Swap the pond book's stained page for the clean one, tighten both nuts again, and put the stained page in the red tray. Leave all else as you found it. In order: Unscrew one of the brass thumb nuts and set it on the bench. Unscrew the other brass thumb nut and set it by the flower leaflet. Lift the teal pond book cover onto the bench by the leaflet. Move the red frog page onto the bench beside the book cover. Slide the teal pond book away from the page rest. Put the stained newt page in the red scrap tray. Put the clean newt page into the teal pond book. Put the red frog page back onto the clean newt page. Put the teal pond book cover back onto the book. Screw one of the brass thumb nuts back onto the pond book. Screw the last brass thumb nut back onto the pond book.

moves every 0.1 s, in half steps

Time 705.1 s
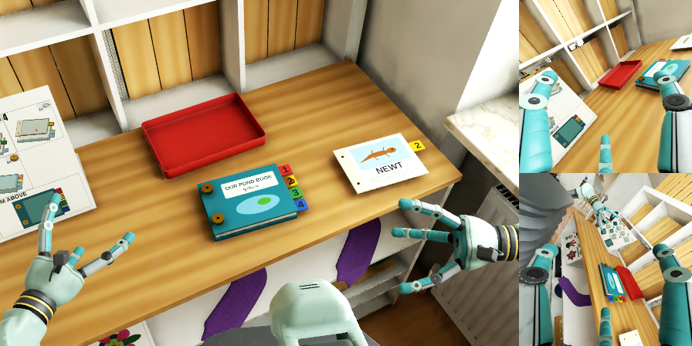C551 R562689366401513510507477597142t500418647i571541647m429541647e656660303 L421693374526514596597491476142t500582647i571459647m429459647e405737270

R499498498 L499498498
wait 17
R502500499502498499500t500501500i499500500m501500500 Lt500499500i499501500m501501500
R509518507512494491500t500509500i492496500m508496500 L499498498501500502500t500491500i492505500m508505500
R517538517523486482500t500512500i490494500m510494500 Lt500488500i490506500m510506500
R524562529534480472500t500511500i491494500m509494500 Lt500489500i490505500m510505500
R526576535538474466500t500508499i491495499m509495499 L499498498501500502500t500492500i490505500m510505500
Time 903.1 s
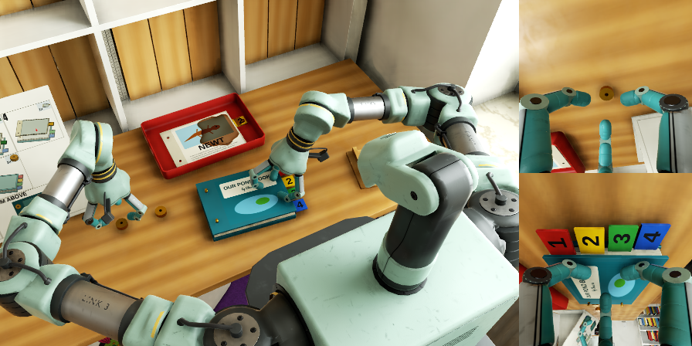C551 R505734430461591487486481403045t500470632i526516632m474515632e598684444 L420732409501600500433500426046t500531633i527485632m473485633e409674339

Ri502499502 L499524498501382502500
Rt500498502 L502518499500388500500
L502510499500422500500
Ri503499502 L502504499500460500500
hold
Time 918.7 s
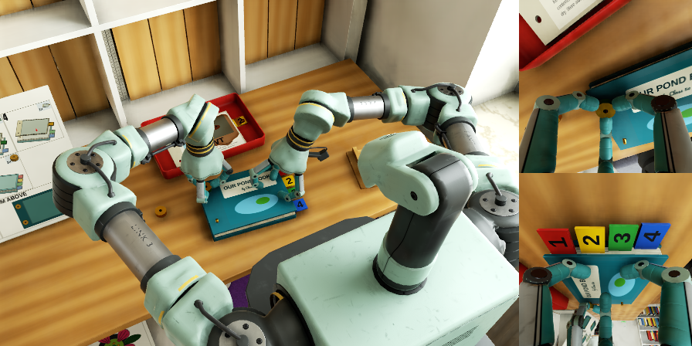C551 R505734430462591487486481403045t500469633i527515633m474515633e598684444 L468735429500600500594500534021t500519631i516491631m484491631e430656372

L501496497500638500500t500492495i489509491m513506491
L501496497500638500500
L501496497501638502500
L501496497501638502500
Ri504502502 L501496497500638500500
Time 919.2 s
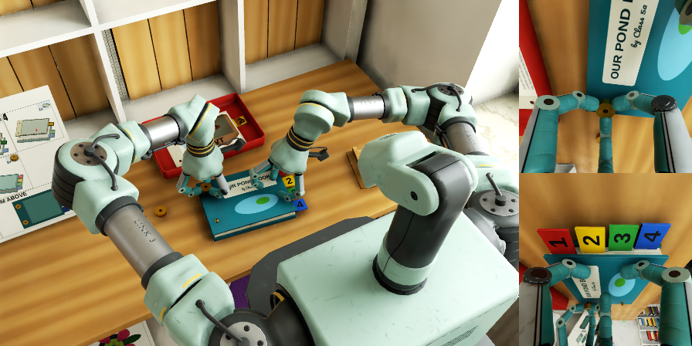C551 R506734430461591487486481403045t500469633i526515633m474515633e598684444 L468735429500600500577500437021t500519631i516491631m484491631e431652373

L501496497498638501500
L501496497500630500500
Rt500498502 L501496497500592500500
hold
hold
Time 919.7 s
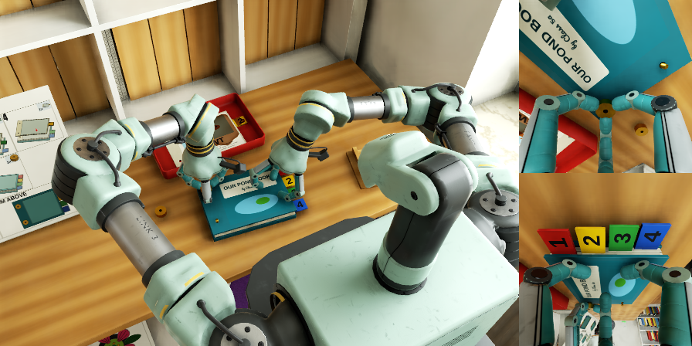C551 R505734430461591487486481403045t500469633i527516633m474515633e598684444 L468735429500600500517500402021t500519631i516491631m484491631e432650373

Ri504501502
hold
Lt500494497i491507494m510504494
Lt500498499i497503498m504502498
L499496498500490500500t500501500i501500500m499500500
L499496498500452500500t500502500i502499500m498499500
L499498498500408500500t500503500i503498500m497498500
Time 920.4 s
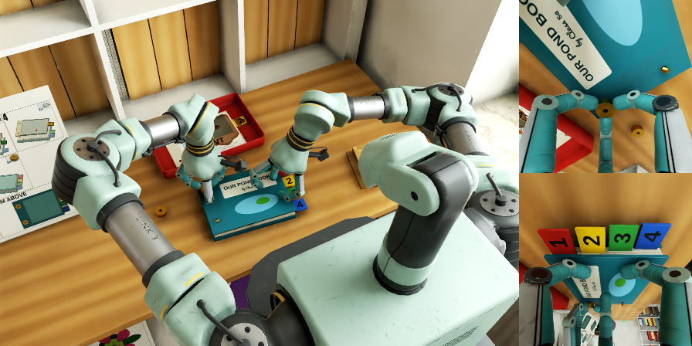C551 R506734430461591488486481403045t500469633i527516633m474515633e598684444 L468734428500600500524500403024t500520631i518490632m482490632e432650373

L499498498501374502500t500504500i503498500
L499498498501364502500m498499500
L500498500501362502500m498499500
L502498499502362499500t500502501i502499501e492524497
L499498498502362499500m498499501
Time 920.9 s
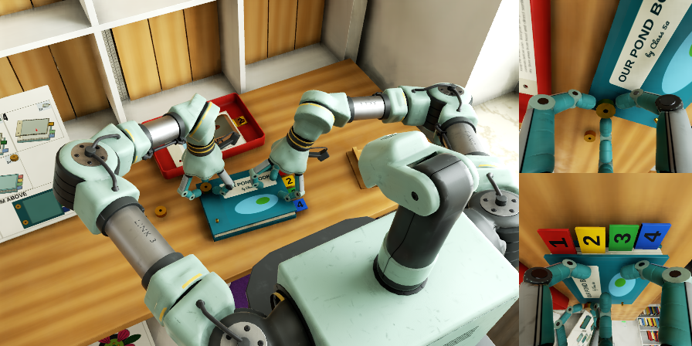C551 R506734430461591488486481403045t500469633i527516633m474515633e598684444 L468734429500600500597500477032t500525632i521488632m479488632e431653373

L501498497502362499500m499499501
L499498498500362500500
L501500497500362500500
L500498500500362500500
L501498497500364500500
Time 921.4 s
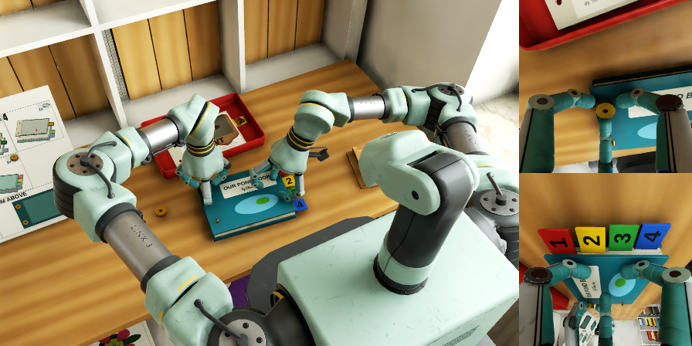C551 R505734430461591488486481403045t500469633i527516633m474515633e598684444 L468734429500600500570500572034t500525632i522488632m478488633e430657372

Ri505500503 L501496497502364499500
L501498497500362500500
L499498498500362500500
L500498500500362500500
L499498498500362500500
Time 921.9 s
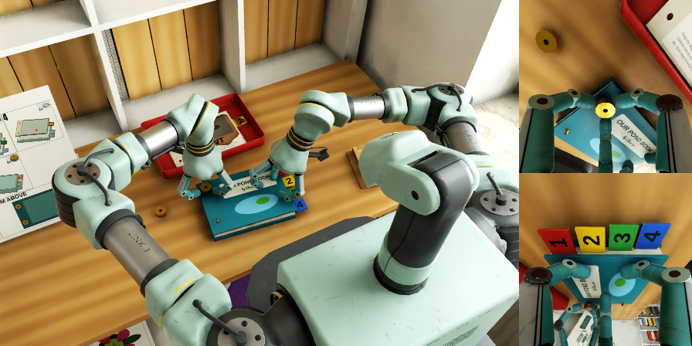C551 R505734430461591488485481403045t500469633i527515633m474515633e598684444 L468734429500600500484500599034t500525632i522488632m478488633e429662371

L501498497500362500500e499536498
L501498497500362500500
Ri505501502 L502498499500364500500
L500500500500364500500
L500498500500362500500
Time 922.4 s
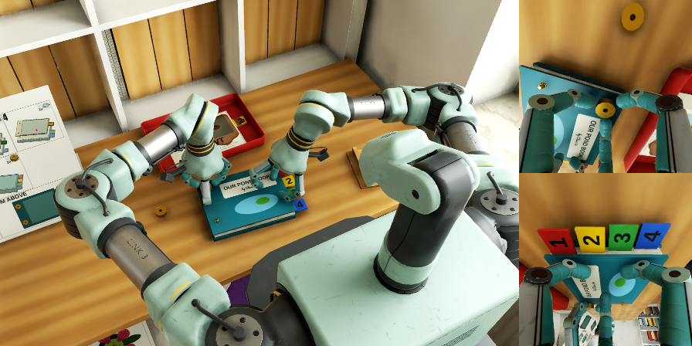C551 R505734430461591488485481403045t500469633i527515633m474515633e598684444 L468734428500600500407500537034t500525632i522488632m478488633e428669371

L501498497500362500500
L501498497500362500500
L501498497500364500500
L500498500500362500500
L502498499500362500500
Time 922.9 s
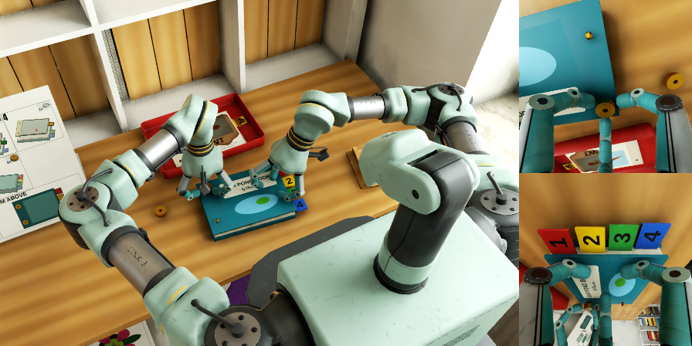C551 R505734430461591488485481403045t500469633i527516633m474515633e598684444 L468734428500600500428500430034t500525632i522488632m478488633e429676370

L502498499500370500500
L501500497500410500500
L499498498501454502500
hold
hold
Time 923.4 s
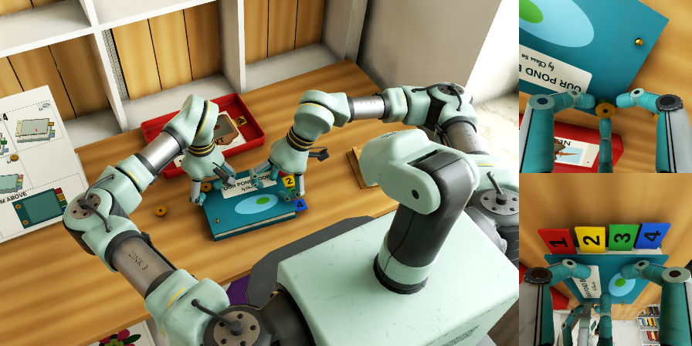C551 R505734430461591488485481403045t500469633i527516633m474515633e598684444 L468734428500600500471500404034t500525632i522488632m478488633e430680370

hold
L502498499500502500500t500495500i497502500m504502500
L502498499500504500500i496502500
Lt500495500i496502500m504502500
L499498498500512500500t500501500i499500500m501500500
L499498498500550500500t500496497i493504495m508505495
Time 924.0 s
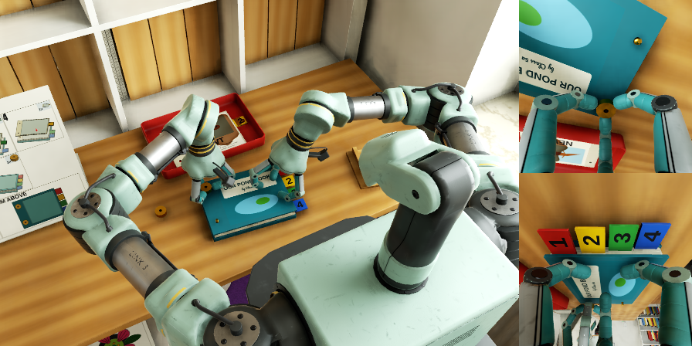C551 R505734430461591488485481403045t500469633i527516633m474515633e598684444 L468734428500600500469500405026t500521632i518489632m482489633e430680370

L499498498500592500500t500488492i484509488m517510487
L500498500500624500500t500488493i485509489m516509488
Ri505500502 L499496498500634500500t500489494i485509490m516508489
L501496497500638500500t500488493i483510488m517509487
L501496497500638500500t500487492i482510487m518510486
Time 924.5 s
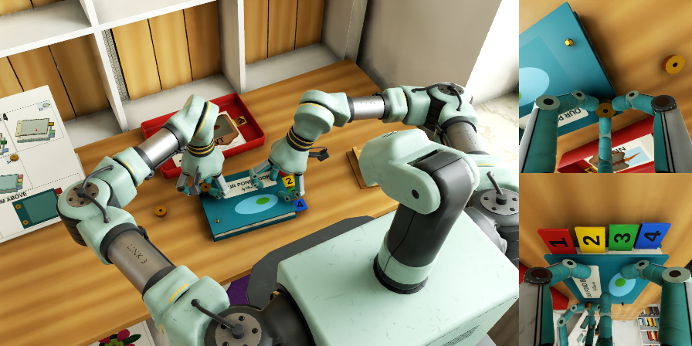C551 R505734430461591488485481403045t500469633i527516633m474515633e598684444 L468735428500600500405500470021t500519631i516491631m485491631e429674370

L501496497500638500500i481511486m518511485
L500496500500638500500
L500496500500638500500i482510487m517510486
L500496500500638500500t500489493i484509488m516509488
L499496498500638500500t500490494i485508490m514509489
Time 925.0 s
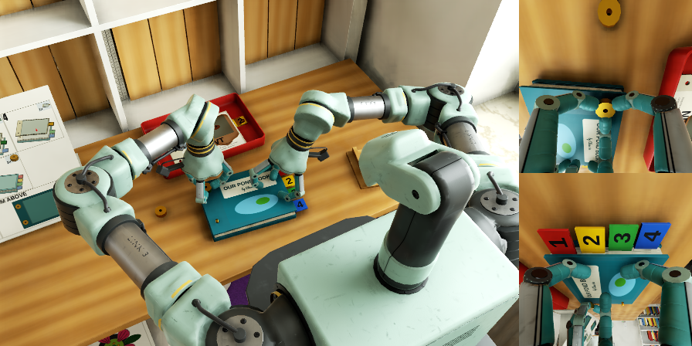C551 R505734430461591488485481403045t500469633i527515633m474515633e598684444 L468735428500600500425500567021t500519631i516491631m485491631e429667371

L499496498500638500500t500491494i486508490m513508490
L499496498500636500500t500491495i487507491m513508491
Rt500497502 L500496500500636500500t500492495e503484503
L500496500500638500500m512507491
L500496500500638500500i488507492
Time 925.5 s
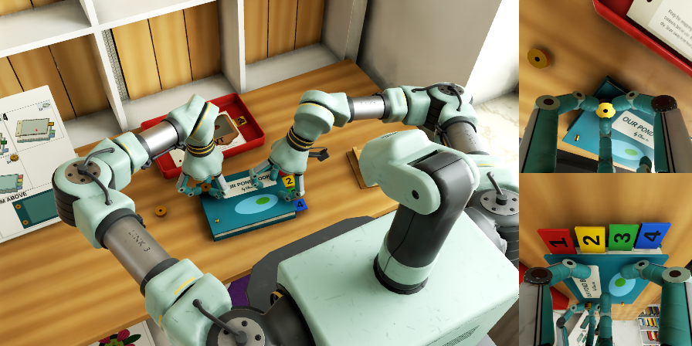C551 R505734430461591488485481403045t500469633i527515633m474515633e598684444 L468735428500600500519500598021t500519631i516491631m484491631e429661371

L500496500500638500500m512507492
L500498500500638500500
L500498500500638500500
L502498499500638500500t500493496i489506493
L502496499500638500500m511506492
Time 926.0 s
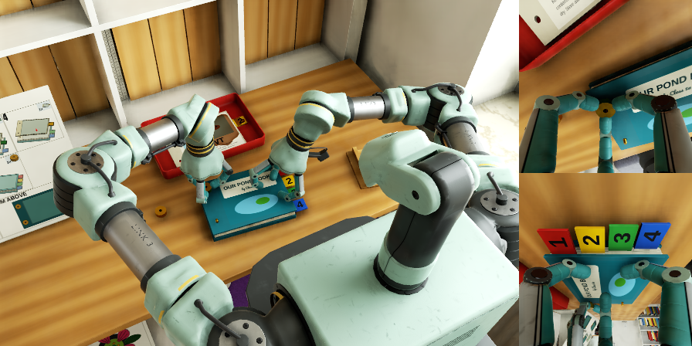C551 R505734430461591488485481403045t500469633i527515633m474515633e598684444 L468735428500600500594500534021t500519631i516490631m484491632e430656372

L502498499500638500500
L502498499500638500500
L501498497500638500500
L501498497500638500500
Ri504501502 L501496497500636500500
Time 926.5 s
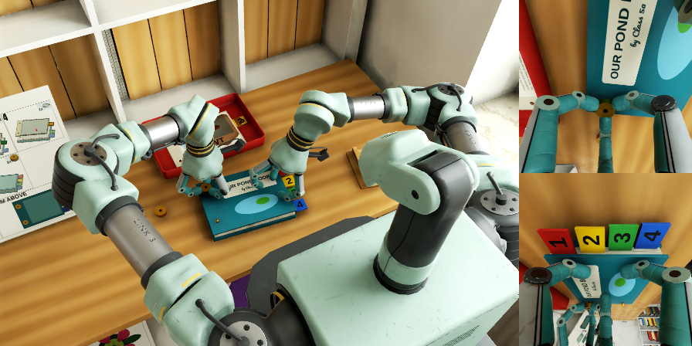C551 R505734430461591488485481403045t500469633i527515633m474515633e598684444 L468735428500600500583500444021t500519631i516490631m484491631e431652373

L501496497500636500500
L502498499500630500500
L502498499500592500500
L502496499500548500500
hold
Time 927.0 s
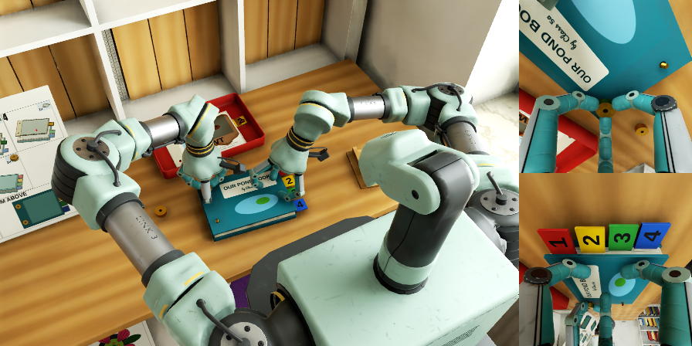C551 R505734430461591488485481403045t500469633i527515633m474515633e598684444 L468735429500600500516500401021t500519631i516490631m484491632e432650373

hold
hold
L501496497500498500500t500494497i491505494m509504494
L501496497500488500500t500498499i497502498m503502498
L501498497500450500500t500501500i501500500m499500500
L499498498500408500500t500502500i502499500m498499500
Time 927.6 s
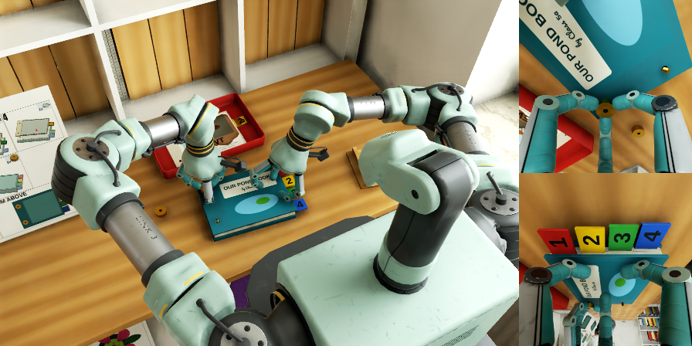C551 R505734430461591488485481403045t500469633i527515633m474515633e598684444 L468735428500600500531500405023t500520632i517490631m483490632e432650373

L499498498500376500500t500504500i503498500m497499500
L499498498500364500500t500504500i503498500m497499500
L499498498500362500500
L499498498500362500500t500502500i502499500m498498500
L499498498500362500500t500501501i502499501
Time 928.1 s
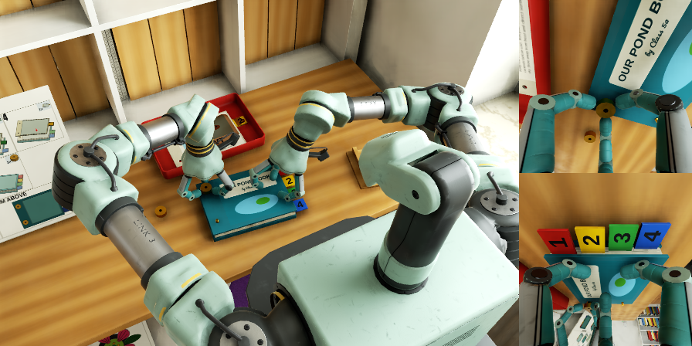C551 R505734430461591488485481403045t500469633i527515633m474515633e598684444 L468734428500600500597500476031t500524632i520488631m480488632e431653373

L502498499500362500500t500501501m498499500
L502498499500362500500
L502498499500364500500
L499498498500364500500e495530498
L501498497500362500500
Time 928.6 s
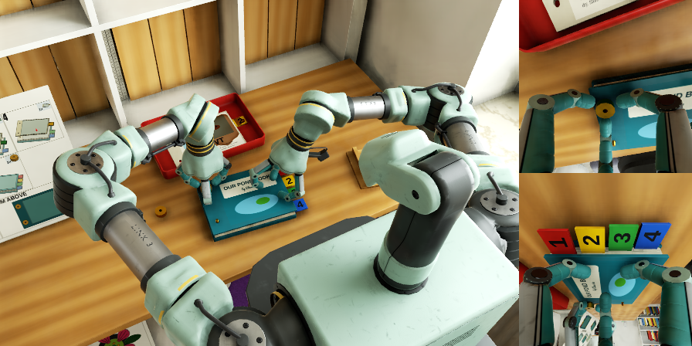C551 R505734430461591488486481403045t500469633i527515633m474515633e598684444 L468734429500600500578500563034t500525633i521488632m478488632e430657372

L501500497500362500500
L499498498500362500500
L499498498500362500500
L499498498500362500500
Ri504502502 L501498497500362500500
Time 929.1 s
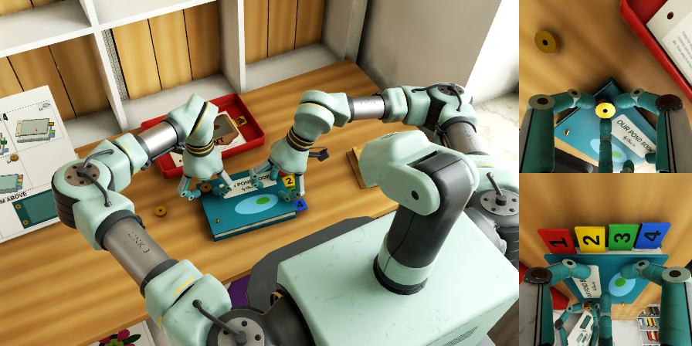C551 R505734430461591488486481403045t500469633i527515633m474515633e598684444 L468735428500600500475500597034t500525633i521488632m478488632e429662371

L502498499501364502500
L502498499500362500500
L502498499500362500500
L499498498500362500500
L499498498500364500500
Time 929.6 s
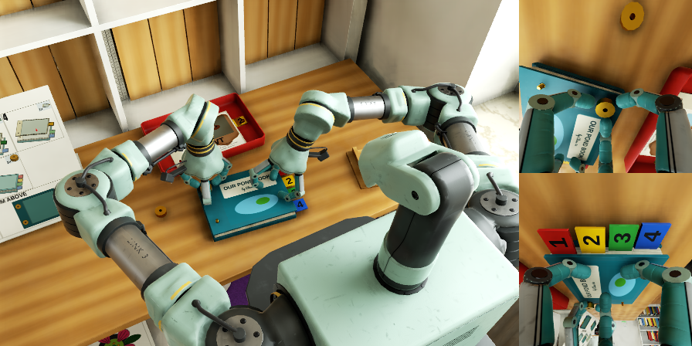C551 R505734430461591488486481403045t500469633i527516633m474515633e598684444 L468734429500600500404500527034t500525633i521488632m478488632e428668371

L499498498500364500500
L501498497500362500500
L502498499500362500500
L502498499500362500500
L500500500500362500500
